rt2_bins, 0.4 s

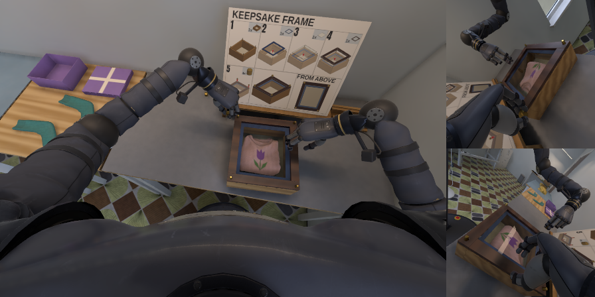R 361 -257 919, 1 5 -100, 13 99 5, 37, tips 15 21 124, 24 73 125, 7 72 125, -10 40 66, -21 39 60. L 500 -17 916, 11 -11 -99, 47 88 -5, 7, tips 15 -34 124, 24 -55 125, 6 -58 125, -10 -43 56, -22 -42 51. Base. Head 0 66. Camera 110 0 1467, 41 0 -91, 0 -100 0

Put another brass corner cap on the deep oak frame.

0 128 128 128 128 128 128 157 128 128 128 128 128 128 128 128 128 128 128 128 128 128 128 129 117 135 128 128 128 255 128 128 128 128 128 128 128 128 128 128 128 128 128 128 128 128 128 128 128 128
